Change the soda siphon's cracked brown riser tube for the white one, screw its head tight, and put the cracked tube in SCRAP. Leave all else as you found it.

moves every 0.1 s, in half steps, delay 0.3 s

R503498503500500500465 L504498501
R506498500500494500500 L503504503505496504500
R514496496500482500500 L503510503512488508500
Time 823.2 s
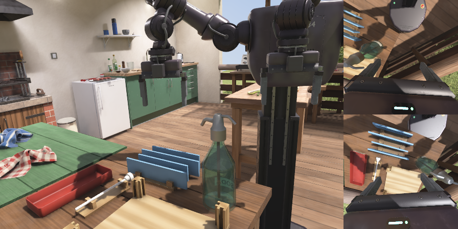C516 R494541424500600500597500477110e494450497 L576540403500600500597500477110e643430425

R521496492500470500500 L504518501519482512500
R529496488500462500500 L504524501524476516500
R531494487500456500500 L503528503528472519500
R533494487500452500500 L501530504531470520500
R533494487500450500500 L501530504533468521500
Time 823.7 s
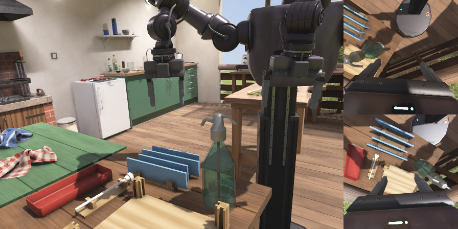C516 R498540422500600500600500498075e495448494 L576544404490599513599511491110e650435415

R534494486498450499500 L499530502533468521500
R534494486498450499500 L498530499533468523500
R533494487500450500500 L496530499533468523500e563586446
R533494487500450500500 L496528499533468521500e565594453
R536494486500448500500e500500475 L497528497533466521500e564594464
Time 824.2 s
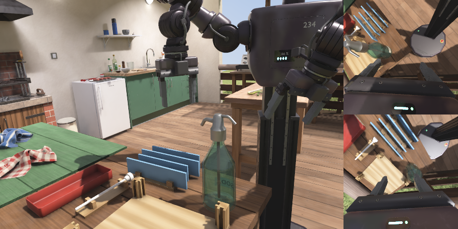C516 R506539418500600500589500545075e497444490 L575553404464586535592528527110e666451398

R536494486500450500500 L495528496531466520500e565600474
R533496487498450499500 L495530496531468520500
R533494487498450499500e500502475 L493530496533468521500
R534494486500450500500e499502470 L490530497533466521500
R532496485500450500500e503500470 L487532496531466520500
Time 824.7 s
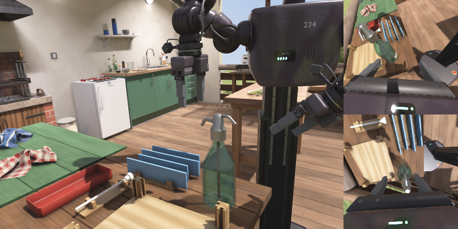C516 R516538413500600500557500582075e499442484 L574561402436563543572530563110e684477389

R532494485500450500500e501502471 L482532496531466520500
R533494487500450500500e499506470 L473536498531466520500
R533494487500450500500e499506470 L465540499531466520500
R529496488500456500500e501504471 L458540501528470517500
R524496489498462499500e500506475 L455534503522476515500
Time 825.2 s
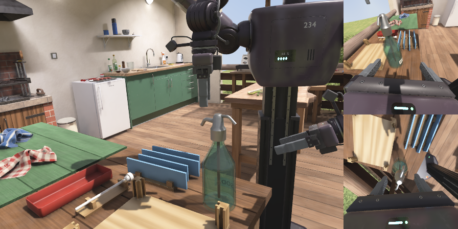C516 R525537409500600500512500599075e499443477 L569571401413536534541516590110e692501390

R517496493498472499500e498506480 L463526503517482512500
R511498497500482500500 L476518503510488507500
R508498500500490500500 L487508502505494504500
R506498502500496500500 L495504503504496501500
R504498501
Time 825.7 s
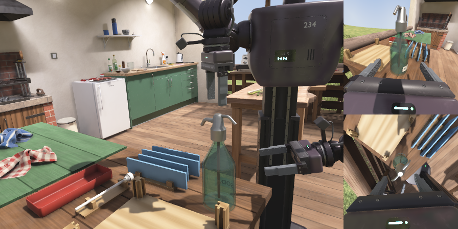C516 R530537406500600500479500598075e499444472 L558580401404519520521501598110e686520393

hold
hold
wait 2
L501498503
R503496503 L503498503
hold
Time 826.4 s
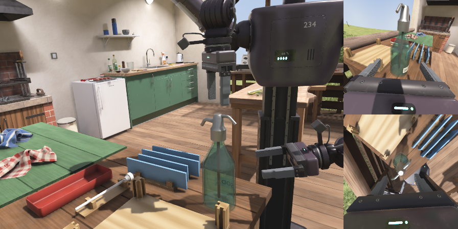C516 R531536406500600500477500597075e499444472 L557580401403518519519500598110e686522394

R503498503 L501498503
hold
hold
R501510503500496500500 L486506506
R501524503500494500500 L470514509499498502500
R499536502500494500500 L454520513499496502500
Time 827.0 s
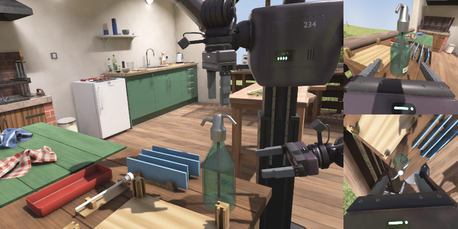C516 R531536406500600500477500597075e499444472 L557580401403518519519500598110e686521394

R499544502 L443524514500494500500
R499552502499496502500 L439526514
R501556503 L437526514500496500500
R501556503498498499500 L439522512
R501554503 L444516512
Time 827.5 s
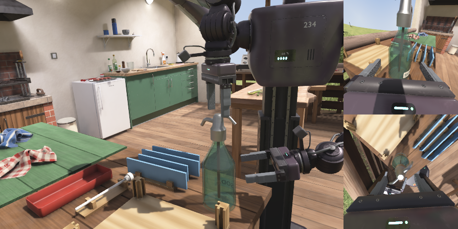C516 R531547406500600500473500596075e498447467 L544586404403517516516500599110e674530395

R504548501e488532473 L451512510
R504540501e483538476 L460510508
R502530501e489528482 L471506506
R501520503e498514485 L479502506
R503510503e501506490 L488502505
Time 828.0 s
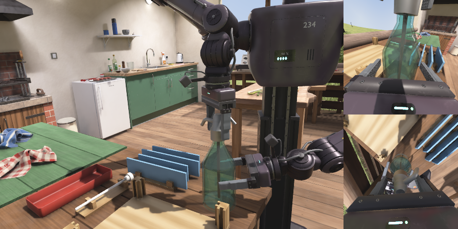C516 R531562406500600500472500596075e495454461 L528591406403517515515500599110e659536398

R504504501e500504492 L495500503
hold
L502498501
hold
R503498503
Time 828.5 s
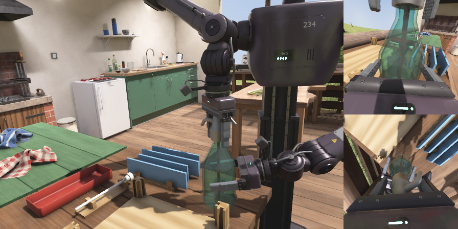C516 R531565406500600500472500596075e494456459 L524592407403517515515500599110e656537399

R503498503500500500460
R501498503500500500460
R502498501500500500460
R502498501500500500460
R504498501499500502467
hold
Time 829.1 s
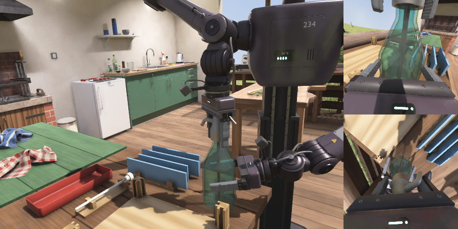C516 R530565406500600500472500596055e494456460 L524592407403517515515500599110e656537399

R503500503500500500500 L502498501493502502500
R503506503500498500500 L501498503462506507500
R503514503500496500500 L501496503431512512500
R503520503500488500500 L501498503434512511500
R503526503500482500500 L502500501451508508500
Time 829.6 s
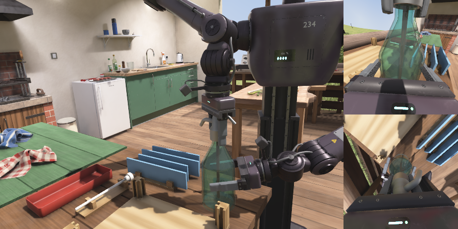C516 R530565406500600500472500596042e494456459 L524592407403517514517513598110e655536399

R501526503500474500500 L501498503474506504500
R499524497503466499500
R499524496505460497500 L500500500478506504500
R501522498503452499500
R498522499502444501500
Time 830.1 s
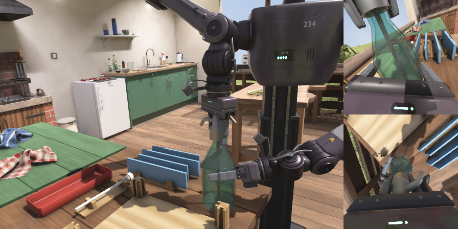C516 R531566407499600498459501591043e495456459 L525592407402517514520540590110e653534398

R496522499500436500500e500512487
R496522499500428500500e492520491
R497522497502424501500e500510487
R497522497500426500500
R498520499500436500500
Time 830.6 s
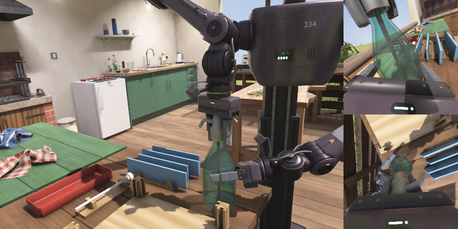C516 R531566407500600499427500569043e495456459 L525592407402515511516539591110e653535398

R500520500500462500500
hold
hold
R501516498 L502498501498502499490
R501510498 L502498501524496497490
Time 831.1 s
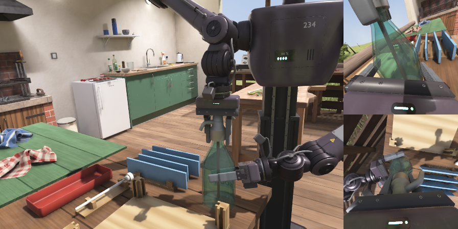C516 R531566407500600499405500531043e496454459 L525592407402517514520539590110e653534397

R502502501 L502500501548492494460
R502494501500498500540 L502498501557490491500
R502494501500498500540 L501498503537494495500
R503494503500500500540 L503498503511498499500
R503494503498500499540
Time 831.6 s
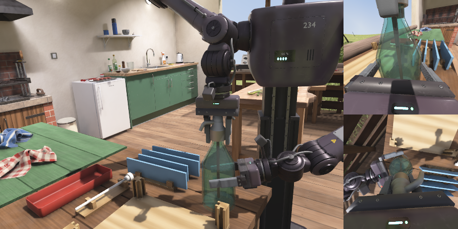C516 R531566406500600500405500531043e496454459 L524592407403517515516505599102e656537399

R503496503498500499540
R503498503500500500538
hold
R502500501
hold
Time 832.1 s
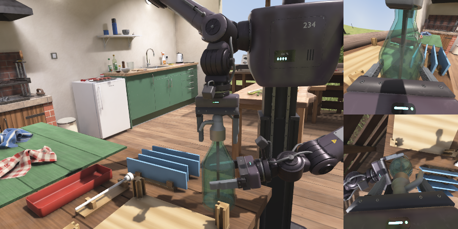C516 R531565406501600500405501531083e496454460 L524592407402517514515502599094e656538399

hold
hold
hold
hold
hold
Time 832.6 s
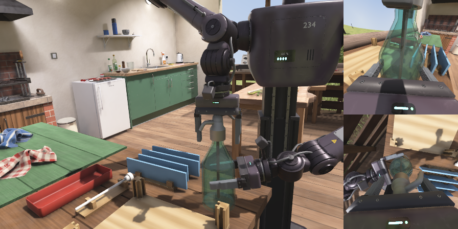C516 R531565406500600500405500531108e496454459 L524592407402517514515502599094e656538399

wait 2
R487478527500504500500 L503504503
R472462554500508500500 L503508503
R467472571500512500500 L503510503
R464490575500516500500
R451498556500516500500
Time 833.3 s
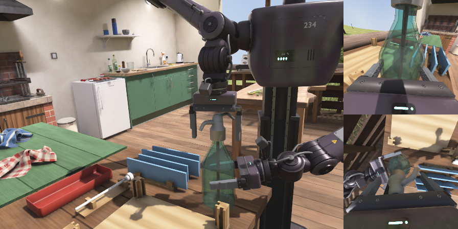C516 R527561412500600500406500533110e493454468 L524592407402516514515502599094e656538400

R437500533502516501500
R434500502502516501500
R439498473499518502500
R459496449499518502500
R487496435500518500500
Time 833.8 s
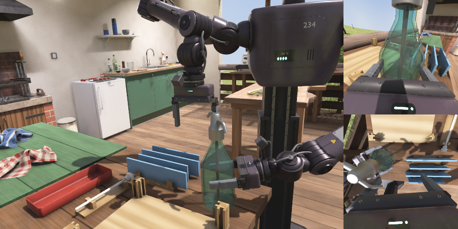C516 R513560423501600500412501548110e486462487 L524592407402516514514501599094e656538400

R521496433500518500500
R551496445500518500500
R573496468500518500500
R583498495498518499500
R581498528498518499500e502502486
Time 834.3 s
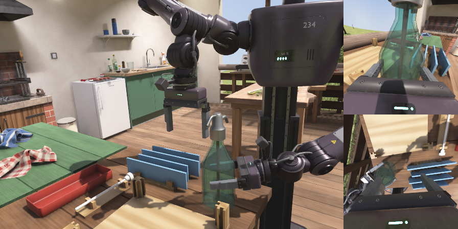C516 R512559408500600500421500561109e491456472 L524592407402515514514501599094e656538400

R566496556500518500500
R541496576500516500500
R513498584500514500500
R480498576500516500500
R455498561500516500500e474546582
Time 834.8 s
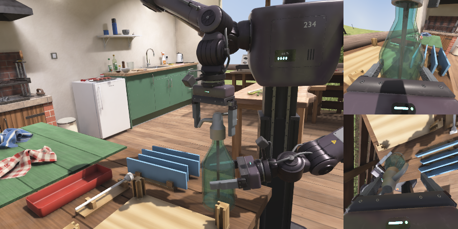C516 R530559417500600499433500574110e490457471 L524592407402516514514501599094e656538400

R441500534502516501500e485526567
R438500504502516501500e502498534
R444498472502518501500e508480496
R457496449500518500500e515470461
R486496433500518500500e519462435
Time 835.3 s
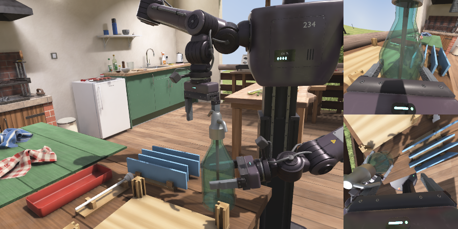C516 R518559429500600500446500584110e485464490 L524592407402516514514501599094e656538400

R518496428499518502500
R550498440497518501500
R574498458498518499500e519488433
R585496489501518498500e516494448
R584498520500516500500
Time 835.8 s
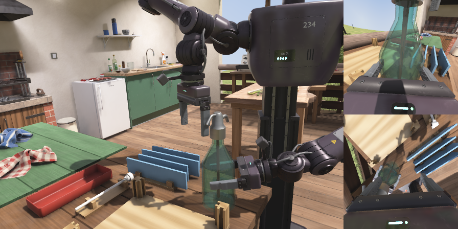C516 R518558413499600500460500592110e490456474 L524592407402515514514500599094e656538400

R568498549498516499500
R549498570500516500500
R518496575500516500500
R490498570500514500500e455558561
R465498558501514498500e447586574
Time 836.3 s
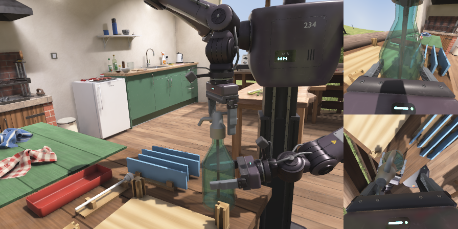C516 R537558420500600500477500597110e492454469 L524592407402516514514501599094e656538400

R443500541500516500500e465570577
R436500509500518500500e492526552
R440498479502518501500e505488516
R455496450502518501500e517458474
R478498430499518502500
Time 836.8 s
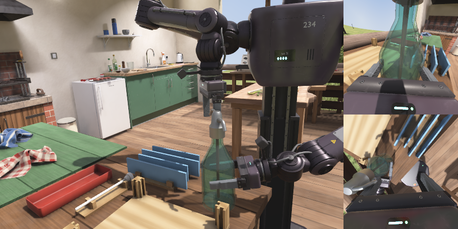C516 R527558432500600499491501600110e483470488 L524592407402516514514501599094e656538400

R511498426499518502500
R541496431500518500500
R551498451498514499500e525480428
R548498475498512499480e515496452
R528502484498518499500e510500468
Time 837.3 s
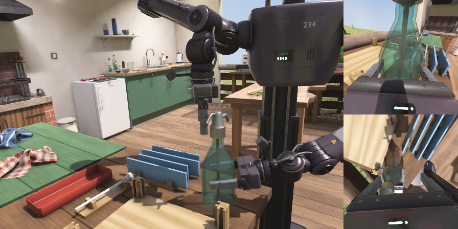C516 R524557414500600500509500600110e490457472 L524592407402516514514501599094e656538400

R508508482500528500460e507504473
R498512480500532500500e503506478
R498512485500528500500
R500508492500518500500
hold
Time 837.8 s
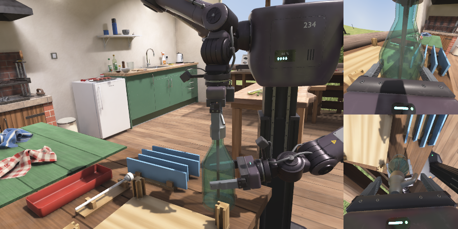C516 R530559408500600500530500595095e493457463 L524592407402516514514501599094e656538400

hold
R501500503
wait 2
R502498501500500500460
R502498501500500500460
R499498502500500500460
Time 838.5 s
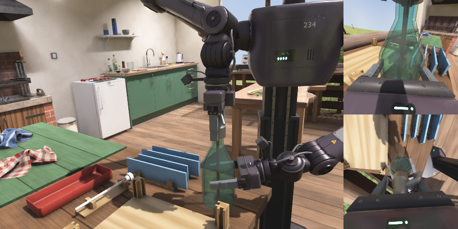C516 R530560406500600500537500593070e493458462 L524592407402516514514501599094e656538400

R499500502
R502500501500500500465
hold
R502500501500498500500
R502498501498478499500
R501498503498450499500
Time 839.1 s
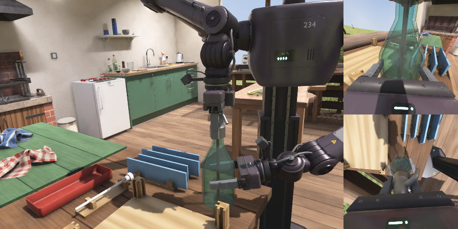C516 R530560406500600500537500593042e493457462 L524592407402516514514501599094e656538400

R501496503500426500500
R502496501500412500500
R502490501500430500500
R501482503500460500500
R501470503500480500500
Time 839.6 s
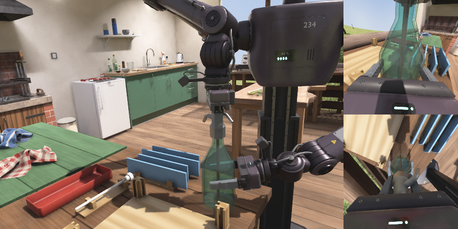C516 R530560406500600500486500599042e494455462 L524592407402516514514501599094e656538400

R502460501500492500500
R502458501
R502462501500500500500
R502476501
hold
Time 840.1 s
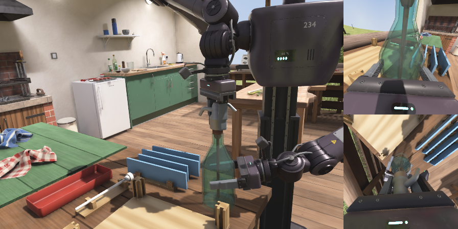C516 R530552406500600500466501594042e495451466 L524592407402516514514501599094e656538400

hold
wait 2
R501498503
R497496503 L504510501501500496516
R491490508
R481484513e490508518
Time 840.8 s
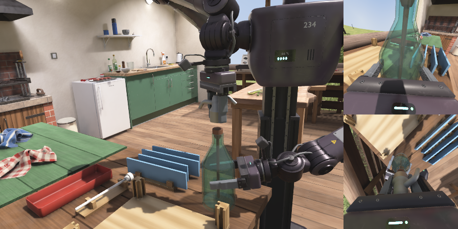C516 R530549406500600500466500594042e496450467 L524592407402516514514501599094e656538400

R468484521
R456484526 L504504501
R446488533 L501480503501500496500
R437490539e488510553 L504466501500500494500e505468478
R434492542e500496554 L506450500497500489500
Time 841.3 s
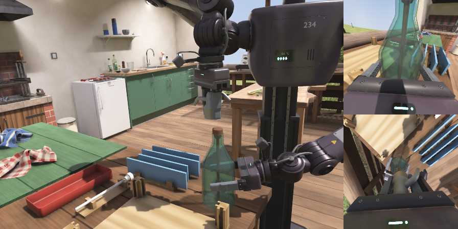C516 R524546409501600500466501594042e492453476 L525594407403517514514501599110e656538400

R435494540e509486551 L508436500498500487500
R437494541e515482547 L510426501497502484500
R440492538e510490541 L510420501496502480460
R446494533 L513420500496500478460
R458496527 L513426500498500480460
